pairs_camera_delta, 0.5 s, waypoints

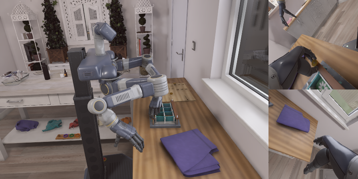R -26 251 816, 6 92 40, 99 1 -15, 96, tips 15 -12 123, 21 106 124, 4 106 125, -13 107 122, -28 104 102. L 131 178 1239, 5 93 36, 43 -34 83, 22, tips 15 -28 125, 24 -65 126, 6 -64 126, -10 -41 66, -21 -39 60. Base. Camera 755, -5 -92 -40

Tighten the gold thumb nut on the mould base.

R: position x=+0 y=+1 z=+0 | L: position x=+0 y=+1 z=+0 rotation rx=+3.8 ry=+50.8 rz=+22.0 grip=-19 thumb thumb_x=+3 thumb_y=-34 thumb_z=-14 index index_x=-3 index_y=+18 index_z=-7 middle middle_x=-1 middle_y=+17 middle_z=-7 ring ring_x=+0 ring_y=+0 ring_z=-6 little little_x=+1 little_y=-1 little_z=-5 | base forward=+0 left=+0 turn_left=+0.0
